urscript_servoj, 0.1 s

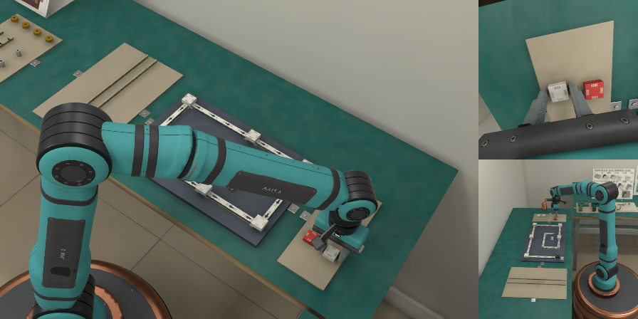R joints 64 7 107 0 66 -52, 344 -570 15, 0 0 -100, 20 98 0, 39. Camera -392 -541 1179, 60 18 -78, 36 -93 7
servoj([1.1097, 0.1161, 1.8666, 0.0010, 1.1570, -0.9063])
rq_move(164)

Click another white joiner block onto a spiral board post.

servoj([1.1092, 0.1157, 1.8680, 0.0009, 1.1561, -0.9058])
rq_move(255)
